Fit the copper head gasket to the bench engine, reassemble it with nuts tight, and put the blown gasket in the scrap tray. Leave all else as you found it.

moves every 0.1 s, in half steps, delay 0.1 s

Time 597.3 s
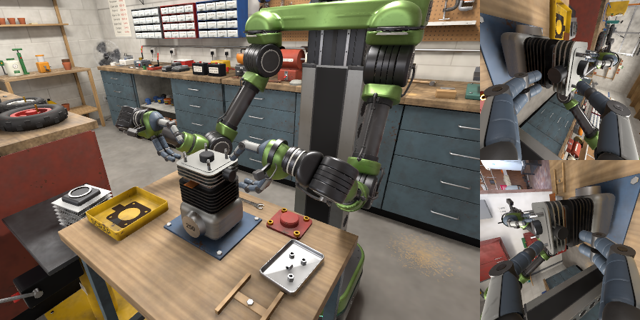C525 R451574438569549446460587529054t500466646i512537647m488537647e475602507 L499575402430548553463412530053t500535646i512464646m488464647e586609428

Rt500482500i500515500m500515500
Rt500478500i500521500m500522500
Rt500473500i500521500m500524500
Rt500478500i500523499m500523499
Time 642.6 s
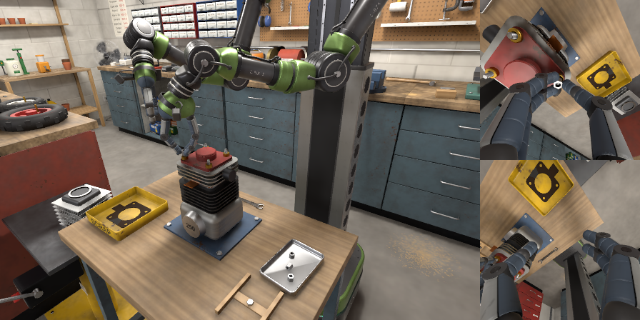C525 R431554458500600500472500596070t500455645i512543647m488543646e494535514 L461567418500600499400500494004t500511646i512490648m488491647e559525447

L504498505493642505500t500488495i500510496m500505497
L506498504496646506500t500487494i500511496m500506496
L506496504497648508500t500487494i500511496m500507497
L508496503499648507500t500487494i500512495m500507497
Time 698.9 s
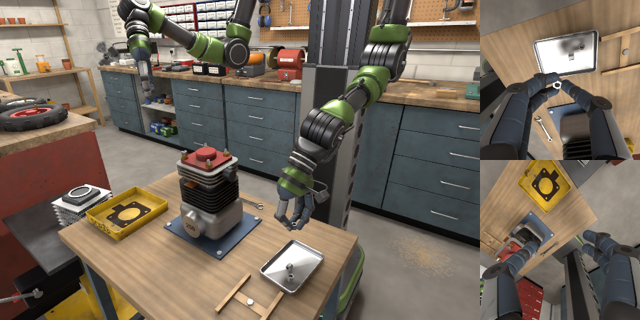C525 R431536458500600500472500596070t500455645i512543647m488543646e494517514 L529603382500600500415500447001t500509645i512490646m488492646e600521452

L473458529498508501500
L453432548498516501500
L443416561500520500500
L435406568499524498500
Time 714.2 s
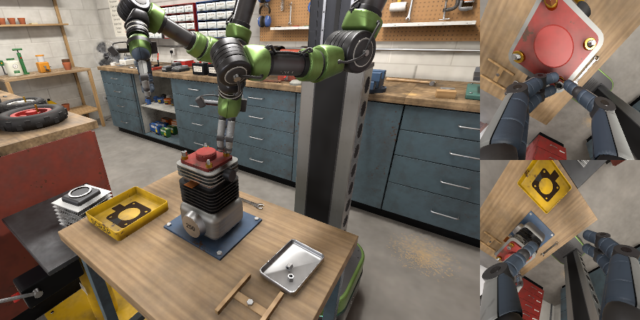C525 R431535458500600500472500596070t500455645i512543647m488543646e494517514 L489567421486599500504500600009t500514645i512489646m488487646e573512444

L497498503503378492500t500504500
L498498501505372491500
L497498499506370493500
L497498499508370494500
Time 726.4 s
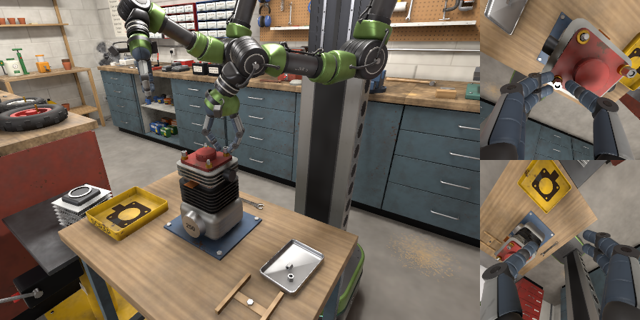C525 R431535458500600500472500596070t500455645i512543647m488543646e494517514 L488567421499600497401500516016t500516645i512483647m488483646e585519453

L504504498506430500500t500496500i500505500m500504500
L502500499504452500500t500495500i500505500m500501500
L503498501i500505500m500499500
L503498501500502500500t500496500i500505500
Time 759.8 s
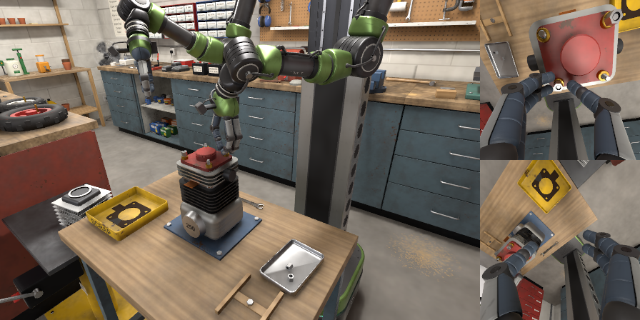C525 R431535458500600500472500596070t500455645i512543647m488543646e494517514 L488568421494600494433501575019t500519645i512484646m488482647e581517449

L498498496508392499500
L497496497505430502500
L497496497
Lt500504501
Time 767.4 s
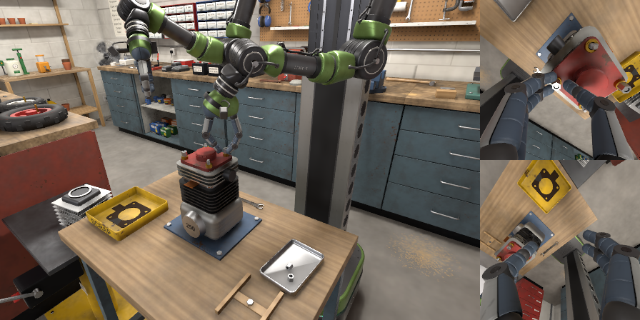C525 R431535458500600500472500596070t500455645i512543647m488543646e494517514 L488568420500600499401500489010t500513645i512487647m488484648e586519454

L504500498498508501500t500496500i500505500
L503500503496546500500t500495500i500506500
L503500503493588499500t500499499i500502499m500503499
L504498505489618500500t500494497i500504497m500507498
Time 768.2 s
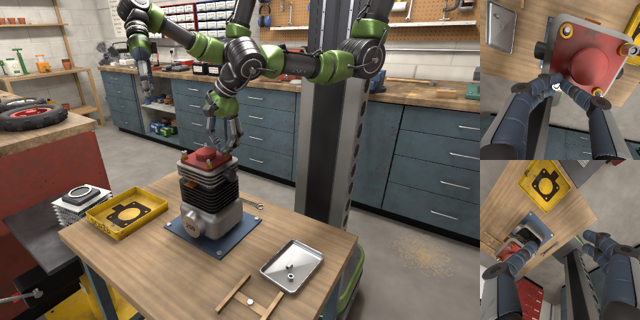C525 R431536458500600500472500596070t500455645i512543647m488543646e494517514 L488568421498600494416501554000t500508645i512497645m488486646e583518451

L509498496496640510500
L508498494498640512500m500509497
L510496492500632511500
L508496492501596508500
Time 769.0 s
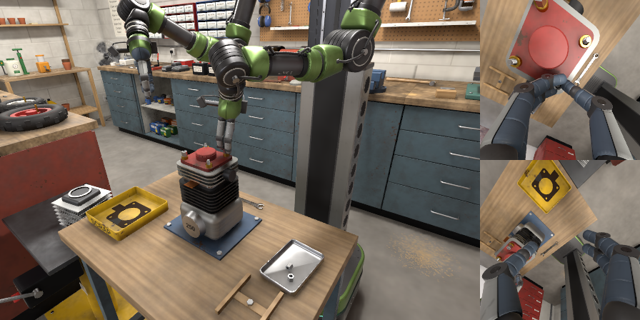C525 R431536458500600500472500596070t500455645i512543647m488543646e494517514 L489568422484599503519500598000t500510645i512501643m488489645e572512443

hold
L501498493500500500500t500493497m500504499
L501498493499494498500t500501500i500500499m500501500
L500498494499484498500t500501500i500499500m500499500
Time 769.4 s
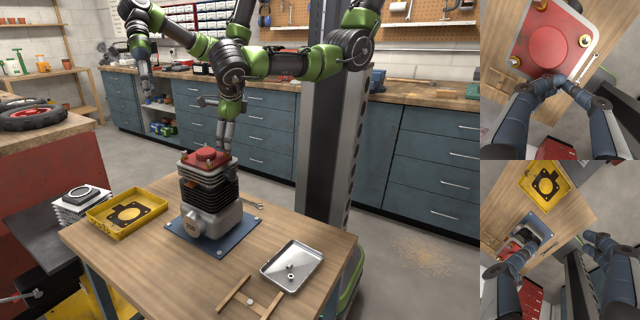C525 R431535458500600500472500596070t500455645i512543647m488543646e494517514 L489568422484599503519500598000t500511646i512501643m488489646e571512443

L501500497499468498500t500501499i500497500m500497499
L503500501500436496500t500501499i500495501m500496500
L502500504501406493500t500505499i500488501m500493500
L500498504502384490500t500505499i500487502m500496501
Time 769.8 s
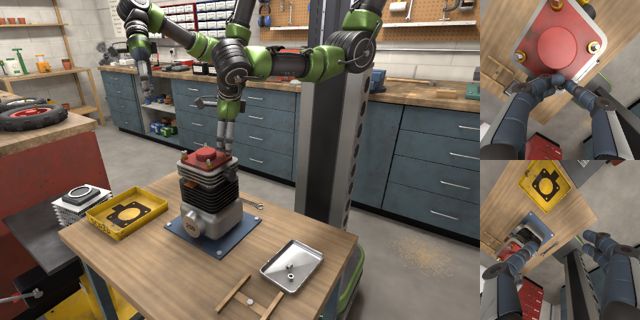C525 R431536458500600500472500596070t500455645i512543647m488543646e494517514 L489568421486599499497501600006t500515646i512498643m488486645e573513444

L497498503503374492500i500488503m500498501
L496498502506370493500t500501500
L497498499507370495500
L499498498509370496500i500498500
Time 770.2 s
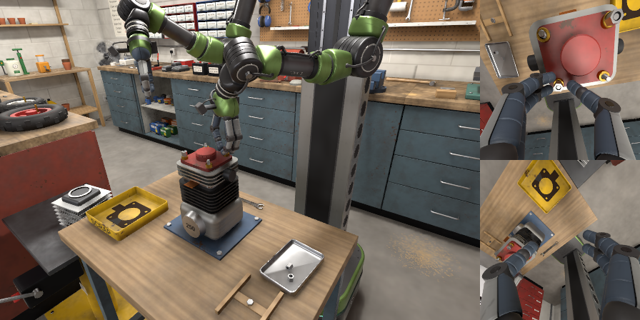C525 R431535458500600500472500596070t500455645i512543647m488543646e494517514 L488568421494600494433501575018t500519645i512485646m488482646e580516449

L498498496510376498500i500498500
L499496498507410501500
L497496497
Lt500503501
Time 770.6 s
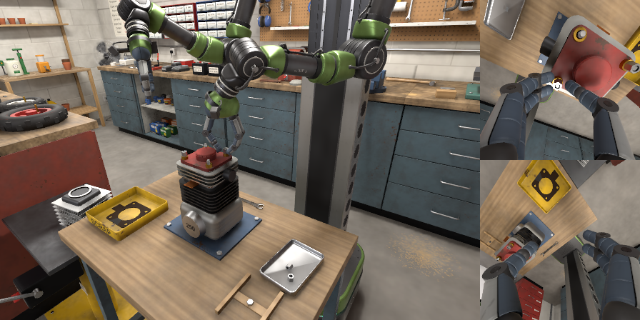C525 R431535458500600500472500596070t500455645i512543647m488543646e494517514 L488568421500600497402500521016t500516645i512483646m488482646e585518453

hold
Lt500505502
Lt500506502
L503484492500498500500t500509502i500498500m500499500
L508464484500496500500t500510502
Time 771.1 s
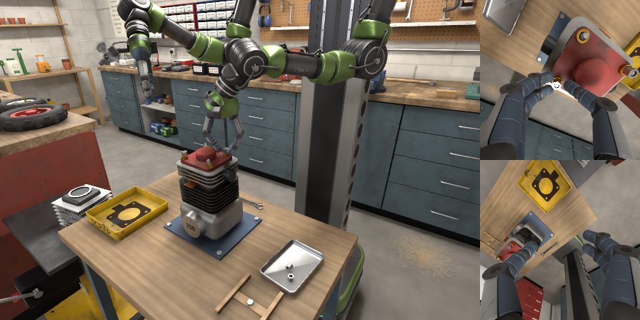C525 R431535458500600500472500596070t500455645i512543647m488543646e494517514 L488568421499600497401500517015t500514644i512482646m488482646e585519453

L521450461500488500500t500511502
L537448433498478501500m500499500
L560480414500470500500t500499500
L568514404502468499500t500496499
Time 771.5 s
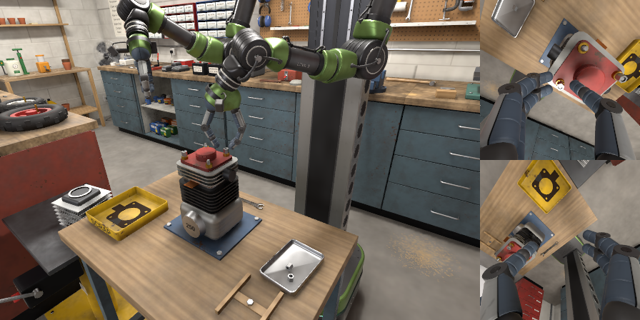C525 R431536458500600500472500596070t500455645i512543647m488543646e494517514 L490562416499600497401500512027t500525647i512481646m488482647e586519452

L568546404502468499500
L565566406502468499500t500497499
L560580410500470500500
L559586413500470500500t500499500
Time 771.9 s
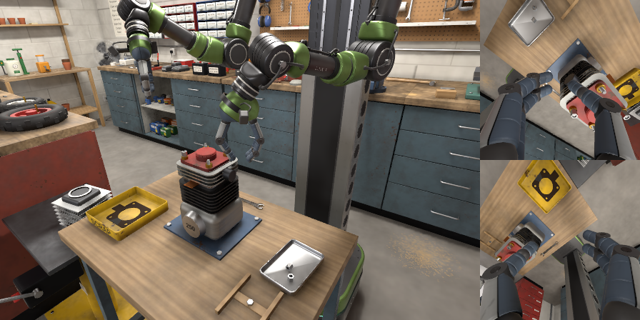C525 R431535458500600500472500596070t500455645i512543647m488543646e494517514 L501567400500600498400500493023t500521646i512481646m488481647e590519450

L557588413500470500500
L558588415500470500500
L558588415500472500500
L558588415501472502500
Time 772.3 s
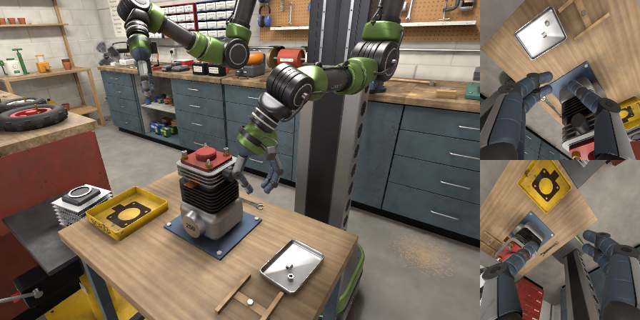C525 R431535458500600500472500596070t500455645i512543647m488543646e494517514 L510581386500600499403500476022t500520646i512481646m488481647e592519448

L556586416499472503500
L555584419498472501500
L550576427498474501500
L542562439500478500500
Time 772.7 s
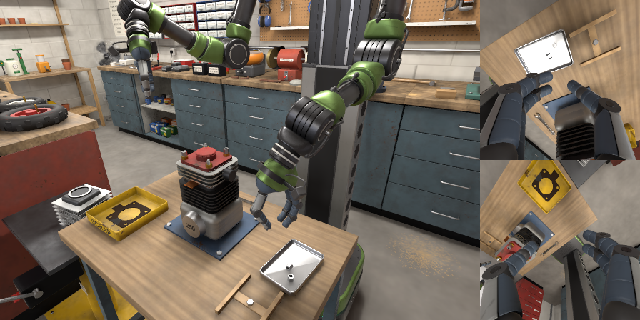C525 R431535458500600500472500596070t500455645i512543647m488543646e494517514 L519596372500600500408500461022t500520646i512481646m488481647e591518442

L531542459500484500500
L519522477
hold
hold
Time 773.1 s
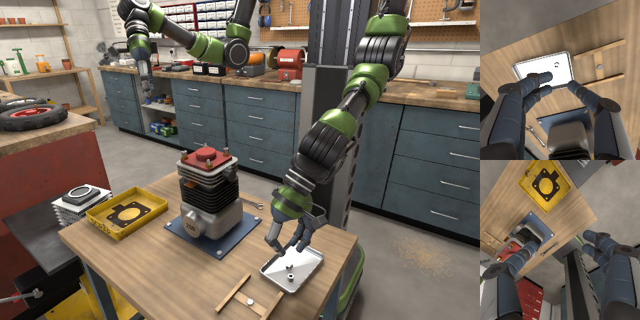C525 R431535458500600500472500596070t500455645i512543647m488543646e494517514 L525604364500600500412500452022t500520646i512481646m488481647e589516436

hold
hold
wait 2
L501498502
L499498503
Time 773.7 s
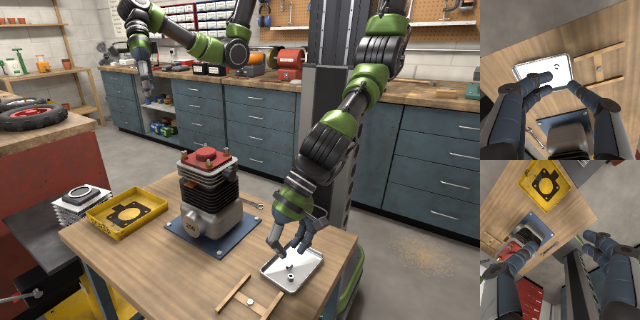C525 R431535458500600500472500596070t500455645i512543647m488543646e494517514 L525605364500600500412500452022t500520646i512481646m488481647e589516436

hold
hold
hold
R503500501 L503500501
R503508501e497510497 L503510501e498510496
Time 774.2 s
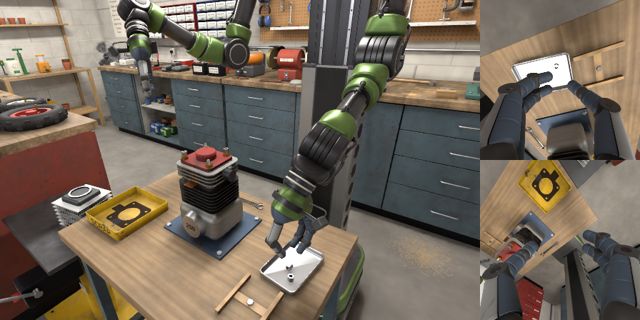C525 R431535458500600500472500596070t500455645i512543647m488543646e494517514 L524605364500600500412500452022t500520646i512481646m488481647e589516436

R503526501e497526497 L503526501e498526496
R503542501e497542499 L503544501e497542497
R503552501e497552499 L501550502e497550497
R503546501e497550497 L500546500e499550498
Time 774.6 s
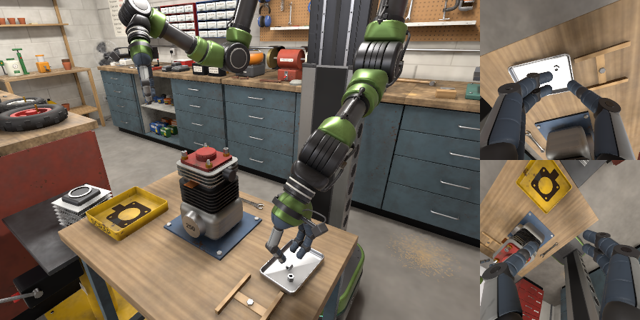C525 R431540458500600500472500596070t500455645i512543647m488543646e494520514 L525609364500600500412500452022t500520646i512481646m488481647e589519436

R503532501e497534497 L500532500e499536498
hold
hold
hold
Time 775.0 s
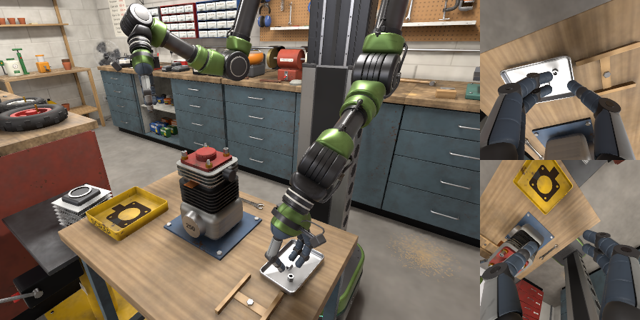C525 R431545458500600500472500596070t500455645i512543647m488543646e494527514 L524615364500600500412500452022t500520646i512481646m488481647e589526436

L507510506
L508520508
L508528508
L506528504
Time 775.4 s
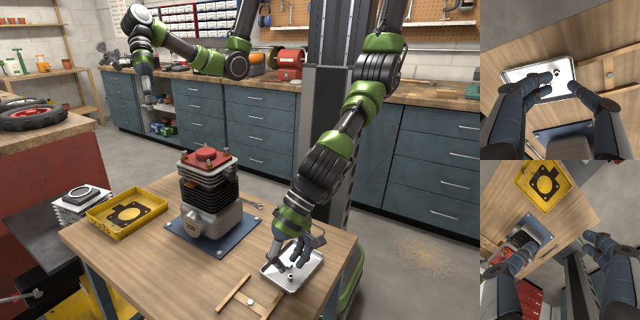C525 R431545458500600500472500596070t500455645i512543647m488543646e494527514 L525616364500600500412500452022t500520646i512481646m488481647e589526436

L503520503
hold
hold
hold
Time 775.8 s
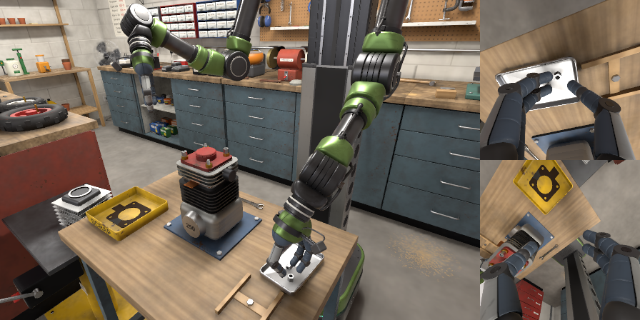C525 R431545458500600500472500596070t500455645i512543647m488543646e494527514 L525620365500600500412500452022t500520646i512481646m488481647e588525435

hold
L503514501500498500500
L504528500500496500500
L504534500
L504528500500496500500
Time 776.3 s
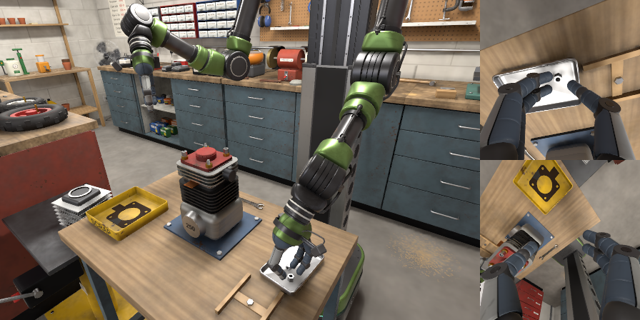C525 R431545458500600500472500596070t500455645i512543647m488543646e494527514 L526623365500600500413500451022t500520646i512481646m488481647e588525434

L504518500
hold
hold
hold
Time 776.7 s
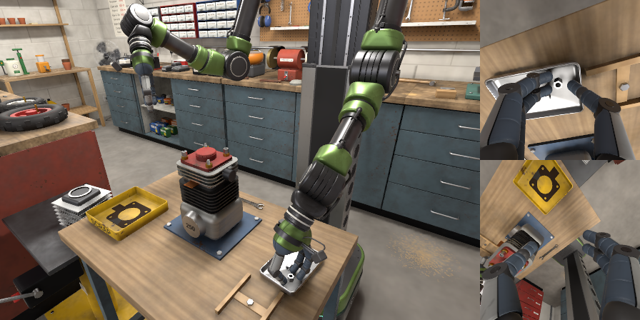C525 R431545458500600500472500596070t500455645i512543647m488543646e494527514 L526626364500600500414500449022t500520646i512481646m488481647e586524432

hold
L501500502t500495500i500504500m500505500
L499502503
Lt500495500m500505500
Lt500495500i500504500m500505500
L500500500t500495500i500504500m500505500
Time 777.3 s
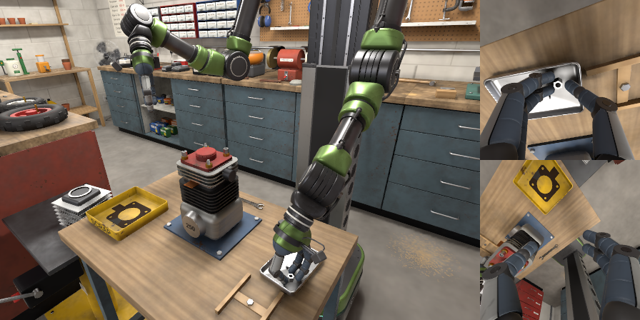C525 R431545458500600500472500596070t500455645i512543647m488543646e494527514 L526626365500600500414500449014t500515646i512484646m488485647e585523431

Lt500495500i500504500m500505500
Lt500495500i500504500m500505500
Lt500499500i500504500m500503500
Lt500498499i500501500m500502499
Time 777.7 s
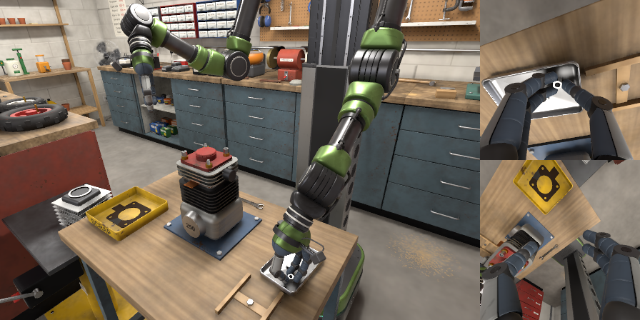C525 R431545458500600500472500596070t500455645i512543647m488543646e494527514 L525626364500600500414500449004t500510646i512488646m488490647e585523431

Lt500495498i500503499m500504498
Lt500492496i500504498m500506497
hold
L503498501t500492497i500505498m500506498
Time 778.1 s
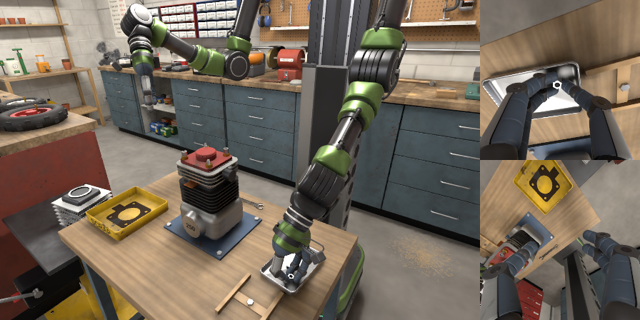C525 R431545458500600500472500596070t500455645i512543647m488543646e494527514 L525626364500600500414500449002t500509645i512489646m488491647e585523431

Lt500493498
Li500506498
hold
hold
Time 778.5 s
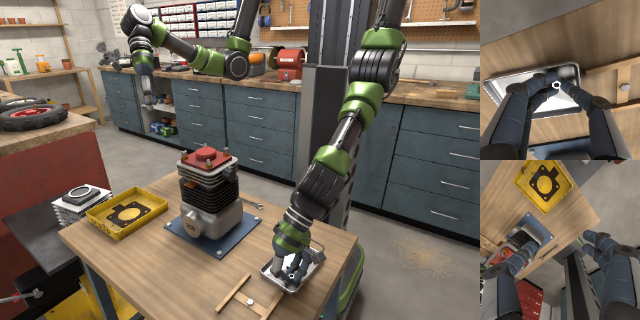C525 R431545458500600500472500596070t500455645i512543647m488543646e494527514 L525626364500600500414500449001t500508645i512489646m488491647e585523431

L501478502501500502500
L501462502
L503462501
hold
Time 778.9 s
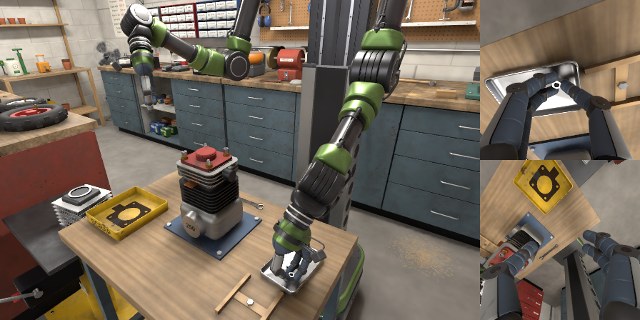C525 R431545458500600500472500596070t500455645i512543647m488543646e494527514 L525624365500600500414500450001t500508645i512489646m488491647e586524433

hold
hold
hold
R501498502 L501496502
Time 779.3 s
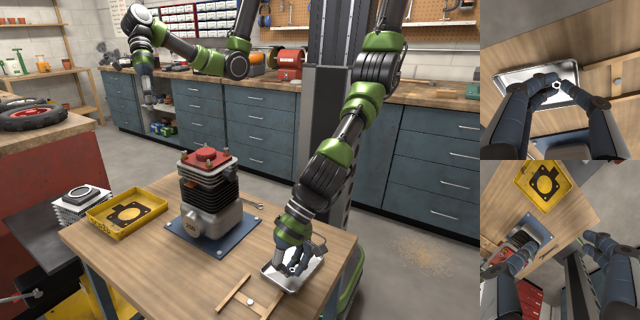C525 R431545458500600500472500596070t500455645i512543647m488543646e494527514 L526621365500600500414500449001t500508645i512489646m488491647e588525434

R501488502e497488499 L501486502e497486497
R501470502e497470499 L501470502e497470497
R503452501e497454497 L501454502e496452495
R503446501e497446499 L503446501e496444495
